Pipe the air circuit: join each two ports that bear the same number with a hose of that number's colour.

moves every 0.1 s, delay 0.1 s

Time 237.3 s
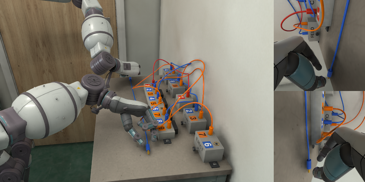C528 R506619395539555426590492543008t521538653i523578655m509554593e385576338 L488619527498556583401507493008t521462653i524421655m508446592e429524567

hold
R500502500500499499500 L500503499501500500500
R500506501497500498500 L500508498504499500500
R500512501495500497500 L499513497506498500500
R501514501494500497500 L500514497507498500500
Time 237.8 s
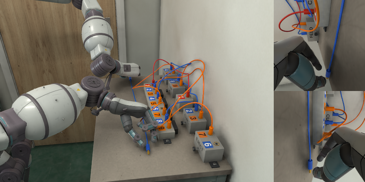C528 R506622395541552425590492543008t521538653i523578655m509554593e385578339 L487622527497552585401508492008t521462653i524421655m508446592e430528564

R500512501495500497500 L501511499507499500500
R499509501 L500509500
R499506500 L499507500
R500503500 L500504500e501501497
R500504500 L500504500t501500500e501500497
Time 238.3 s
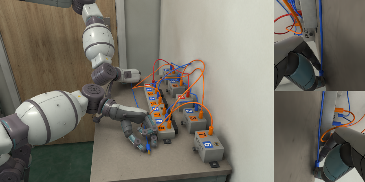C528 R506626395542547422590491543007t520538653i523578655m509554593e384581341 L488626527496547588401508491008t519462653i524421655m508446592e430531559

Rt501499500
Lt504501500
Rt503499500 Li500501500
Rt504499500
R501502500500500500500t503500501i500499500 Lt504500500
Rt503504501i501495500 L500503501t503496500i500504500
R501504500 L500504501
Rt503506500i501494500 Li501505500
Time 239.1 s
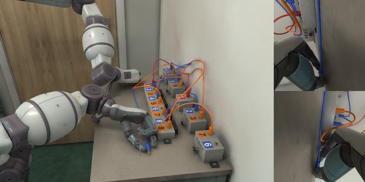C528 R506626395542547422590491543006t519540654i523577655m509554593e384581342 L488626526497547588401508492007t519461653i523422655m508446592e430531558

Rt502507500i501493500 Lt503495500i501507499
Rt502507499i501492499 Li501508499
R501503499t502502499i501490499 Lt503495500i501508499
R501500499t503507498i502490497 L500500501t502495500i501509499
R501496499t503511497i502486496m500500497 L500496501t502495500i501510499
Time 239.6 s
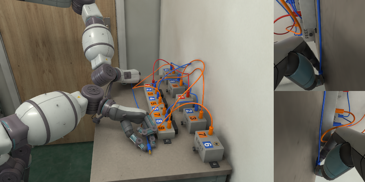C528 R506626395542547422590491543000t520543653i524574657m509554593e384581341 L488626526497546589401509492001t519457653i523424656m508446592e430531558

R501490500t503515496i503483494m500499496 L501490500t502495500i501510499
R501483502t502513497i502486496 L501483499t502496499i501506498
R500479503t502509498i502491497m500500496e506492496 L500480497t501492497i501508497m500500497
R499481503t502508498i501493498m500500496 L499481497i501506497m500501496e502486501
R499487502i501492498m500500496 L500488497t501493498
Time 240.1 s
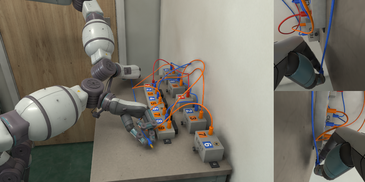C528 R505619396542547422590492543000t519544654i524571656m509554587e386579340 L487619526497547588401508492000t520456653i524428656m508446590e431527561

Rm500500496 Lm500500496
L499502499m500500496
L500501500
Rm500501498 Lm500500496
hold
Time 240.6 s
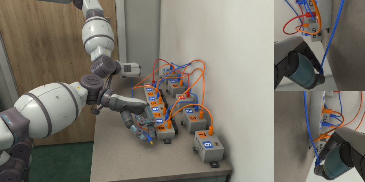C528 R506617397542547422590491543000t519543654i524571656m509554583e386578340 L488617525496547588401508492000t520456653i524428655m508446585e431525560

hold
L499501500m500499498
R500501500
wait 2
R498495499 L499496498499500500500
R497488499501501501500t503510498i502491497 L497488495498499500500t501492498i501507498
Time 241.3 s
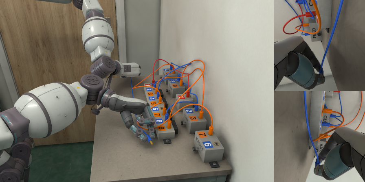C528 R505617397542547422590492543000t519543654i524571656m509555581e386578340 L487617525496547588401508492000t520456653i524428655m509445582e431525561

R496475497504503502500m500501499 L496475489496499500500m500499499
R496465496506506503500m500501498 L495464484494499500500i501508498m500499498e501479506
R499455493508509503500t502512497i501490497 L497454478491498500500e501474506
R502452493510511504500t502513496i501489496 L498451474489497500500t501491497e501475505
R507454493512514504500t503514496i502487496m500500499 L501454473487496500500t501490497i502510497m500500499e500481505
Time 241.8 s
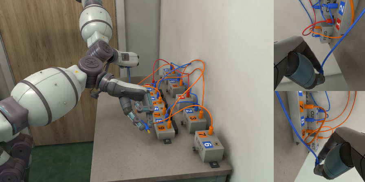C528 R504599394531557424594491532000t519544654i524571656m509556580e390574338 L486599516495558581401507488000t520456653i524428656m509444580e431515564

R511461494514515504500t503516495i502485495 L504461474487496499500t501488496i502512496e500486503
R514468495514516503500t504517495i503484495 L507469477486495499500t501487496i502514496e500491503
R516473495514515502500t504519494i503483494 L508473478486496499500t501486495i502515495
R516478495514515502500 L509477480486496498500t502487496i502513496
R517480494514515501500t504516495i501485495e520501519 L509479481486496498500t502492498i501508497m500500499
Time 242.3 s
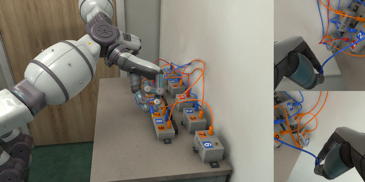C528 R510584392510576436599491505000t519544654i526570656m509556579e401575347 L488583503491576565402505480000t519455653i524428656m509444579e431510566

R517483495515514500500t504511497i500490497m500500499 L510484481485496498500t503493498
R517485494515514499500t504510497i500492497 L511486482484497497500e498493504
R517488494516513498500i501491497 L511489482484497497500i501508498e499487504
R519488494516512497500 L511488482484497496500t503491497i502509497e498489505
R519491494517510496500m500500501 L511491481483497496500t503489497i502511497e497502507
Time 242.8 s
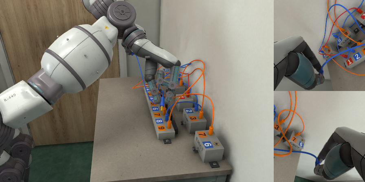C528 R518577390499591459598492479000t520544654i524571656m509556578e408576355 L493577492491590542404503473000t519455653i524428656m509444578e431507567

R520492494517510495500 L512493481482498496500t502491498i501510497e496509510
R520495493517509494500 L514496481481498496500t502492498i501508498e496513510
R522497494517508493500 L515498480481498496500t502491498i501510497e496515510
R523498493518506492500 L516500479480498495500t503489496i502512496e495523509
R523501493518505492500 L516503478480499495500t503487496i502513495e494530508
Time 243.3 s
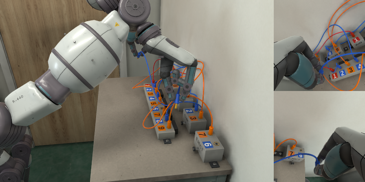C528 R529575388504599489592492463000t520544654i524571656m509556579e411579362 L501575481497599510405500469000t519455653i524428656m509444578e429513571

R524504492518504492500t504512496i502488496 L517506478480499495500t503486495i502515495
R526507492518502491500t503514496i502487496 L518509476480499494500t504484495i503516495
R529513492518500491500t504516495i503485495 L520515473480500494500
R531519491518499490500t504517495i503484495 L522522470480500494500
R533526492518499491500t504519494i503483494 L524530467481500494500e497537490
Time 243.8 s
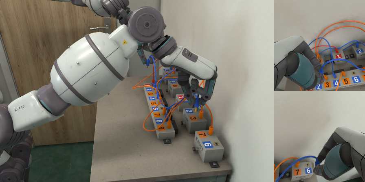C528 R543579385518596520590492457000t520544653i525570656m509556579e409585367 L510580466505597477405497469000t519454653i525428656m509444578e426529571

R532533491516499491500 L523538465482500495500e497538485
R528538492513499493500m500500499 L520545466486501496500e497539481
R522540492510499494500 L516547469489500496500e496538478
R514538495 L510546475494500497500e496532478
R507532496 L505539480497500498500t503485496i502517494e497523480
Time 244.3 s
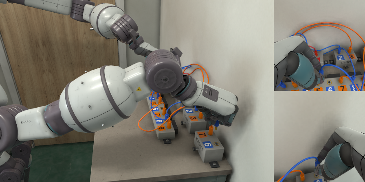C528 R556597382527588540590492457000t519544653i525570656m509556578e408590372 L520600449509589456405495470000t519454653i525428656m509444578e425547561

R503522498 L502528487
R500516499t505516495i502486495 L500519493
R500508500500500499500t505511497i501490497 L500509496t504487496i502516495
Rt504510498i500492498 L500503499t503492498i501511497
Ri500492497 Lt503493498i501510497
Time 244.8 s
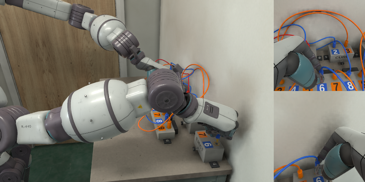C528 R557603381528587540590491457000t520544654i525571656m509556578e407591373 L521608445510589455405496470000t519455653i524428656m509444578e425551557

Ri501491497
Lt503492498
Lm500500501
hold
L501499500
R500499500
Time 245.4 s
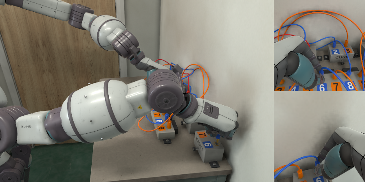C528 R557603381528587540590491457000t520544654i524571656m509556578e407591373 L521609445510589455405496470000t519456653i524429656m509444579e425551557

hold
hold
hold
R501504500501500502500 L501503501498500501500
R501507500502500503500 L502506502496500501500
R501508500502500503500 L502509503
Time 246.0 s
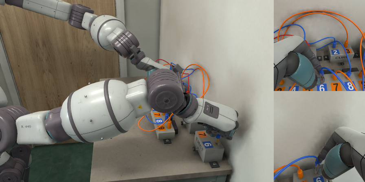C528 R557604381527587541590493457000t520544654i524571656m509556578e408590374 L521609446509588454405495470000t519456653i524429656m509444579e424552557

R501506500 L500508501498500500500
R500506500 L499506499
R499506500 L499506499
R499505500 L500505500
R500505500t502511497i501490497m500500501 Lt503489497i502511497
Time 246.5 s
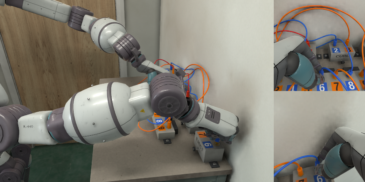C528 R557607381525587542590495457000t520544654i524571656m509556578e408591374 L521612446509587452405494470000t519456653i524429655m509444579e423554557

R501506500t503513496i502489496 L501505500t503488497i502512496
R501506500t503514496i502487496 L501506499t503486496i502514495
R501507500t503516495i503486495 L501508499t503485496i502515495
R501508501t502517495i502484495 L501509500t503483495i502516494
R501508501t503518494i503482494 Lt503482494i503517494
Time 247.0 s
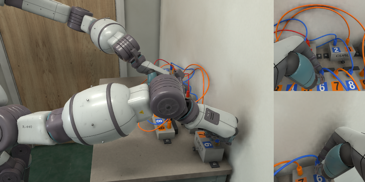C528 R557608381525587542590494457000t521545654i525571656m509556579e407591374 L521613446510587452405494470000t519456653i524430655m509444579e423555557

Ri502483494m500500499
hold
hold
L501505499
hold
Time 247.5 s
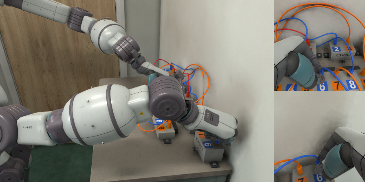C528 R557608381525587542590494457000t520545654i524571656m509556578e407591374 L521613446510587452405494470000t519456653i525430655m509444579e423555557

hold
hold
hold
L501505499500500501500
R502506500500500501500t504525491i504476491m500500501 L501506499t504476491i504524490e502497499
R502507500500500502500t504529489i505472489 L501507499500500502500t505472489i505527488e502497498
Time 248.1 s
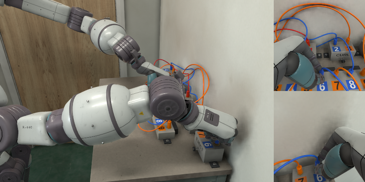C528 R557608381525587542590494457000t520545654i524571656m509556578e407591374 L521613446509587452405494470000t519456653i525430655m509444579e423555557

R502509501t504529488i505472488 L501509499i505528488
R502512501499500502500 L501512499500500502500
R502514501499500502500 L501514499
R502516501 L501516499501500502500
R502517501 L502517499
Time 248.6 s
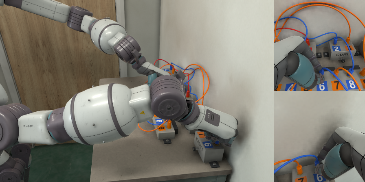C528 R557609381524588541590495457000t520546653i526570656m509556579e408590375 L521614446508587451405492470000t519455653i525430655m509444579e423555556

R502518501 L502518498
hold
hold
hold
L501513498
R502510501 L501510499
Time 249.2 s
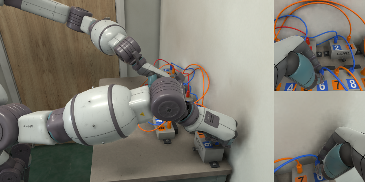C528 R557610381524588541590495457000t519546653i526571656m509556579e408591375 L521615446508587452405492470000t519455653i525430655m509444578e423555556

R502505501 L501505499
R502501501 L501501499
R501498500 L501498499
R501500500 L501500499
R501502500 L500502499
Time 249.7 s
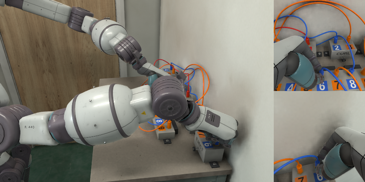C528 R557610382523588541590497457000t518546653i526571656m509556579e408591374 L521615446507588452405491470000t518455653i525430655m509444578e424555556

Rt506525491i503474489m500500499 Lt505475491i504526489
R500503500t506528489i503471487 Lt506473490i505528488m500500501
Rt507525491i504474489 Lt506475491i503526489
Rt506519494i503481493 Lt506473490i501528487
Rt505515496i501485495 L500503500t507476491i503526489
